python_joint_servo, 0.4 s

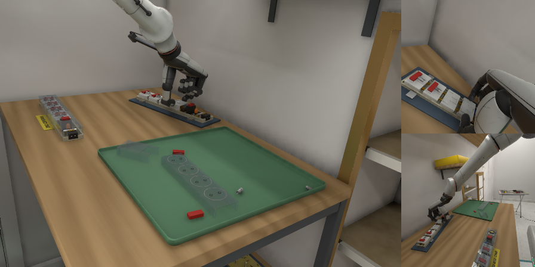R joints -7 25 101 23 22 -39, 717 142 29, 0 5 -100, 95 30 2, 22, tips 24 36 155, 24 95 156, 9 64 89, -15 61 80, -32 59 72. Torso joints 404. Camera 207 -762 365, 51 77 -38, 85 -53 8
arm.servo_j([-0.124, 0.438, 1.764, 0.398, 0.380, -0.681])
arm.gripper.move(0.022)
arm.move_thumb(0.024, 0.036, 0.155)
arm.move_index(0.024, 0.095, 0.156)
arm.move_middle(0.009, 0.064, 0.089)
arm.move_ring(-0.015, 0.061, 0.080)
arm.move_little(-0.032, 0.059, 0.072)
torso.move(0.404)

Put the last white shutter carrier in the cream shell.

arm.servo_j([-0.123, 0.454, 1.764, 0.428, 0.371, -0.706])
arm.gripper.move(0.007)
arm.move_thumb(0.025, 0.051, 0.150)
arm.move_index(0.026, 0.083, 0.152)
arm.move_middle(0.009, 0.064, 0.090)
arm.move_little(-0.031, 0.059, 0.072)
